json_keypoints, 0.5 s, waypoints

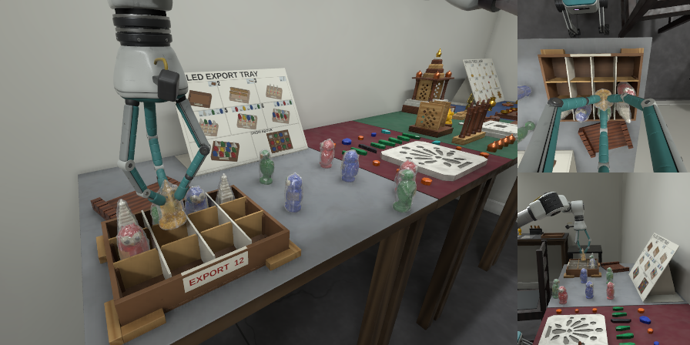R 579 126 125, 7 0 -100, 56 83 4, 18, tips 0 -14 199, 12 7 199, -15 8 199. Base. Camera 211 219 320, 74 -53 -41, -58 -81 -1
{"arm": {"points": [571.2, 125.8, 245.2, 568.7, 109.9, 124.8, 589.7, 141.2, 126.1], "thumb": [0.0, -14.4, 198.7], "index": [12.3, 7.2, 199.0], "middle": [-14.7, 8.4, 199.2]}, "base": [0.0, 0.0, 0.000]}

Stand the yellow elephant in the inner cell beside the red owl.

{"arm": {"points": [570.2, 126.5, 212.5, 572.3, 116.4, 92.4, 584.9, 135.4, 93.1], "thumb": [0.0, -6.5, 196.5], "index": [-1.6, 3.3, 193.9], "middle": [-1.2, 0.7, 194.3]}, "base": [-0.3, -0.3, -0.001]}
